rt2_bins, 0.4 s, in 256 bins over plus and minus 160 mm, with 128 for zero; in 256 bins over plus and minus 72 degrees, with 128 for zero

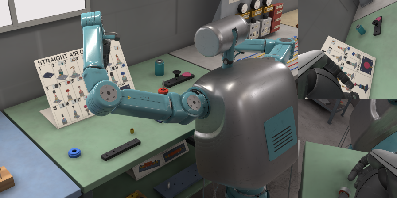R 362 -356 6, -11 -14 -99, -78 62 0, 17, tips 17 24 106, 17 69 107, 7 43 74. L 490 329 293, 0 0 -100, -71 71 0, 3, tips 15 -34 124, 16 -60 126, 6 -44 74. Base. Camera -641 1066 861, 67 -57 -48, -65 -76 -1

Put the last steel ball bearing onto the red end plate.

0 123 132 129 128 128 128 210 128 128 128 128 128 128 128 128 128 128 128 128 128 128 128 246 128 128 128 128 128 128 128 128 128 128 128 128
